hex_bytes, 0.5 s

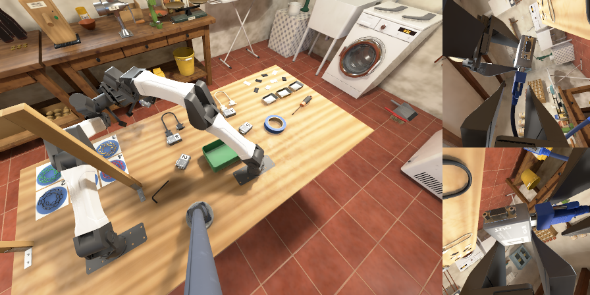R -338 472 593, 5 46 89, -84 -47 29, 44. L -410 464 571, 80 -16 58, -23 81 54, 38. Camera 630, 0 85 52, 100 0 0

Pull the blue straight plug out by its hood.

7FC7F98088087FA7FD79781B82F8587E47FE7CCE0A
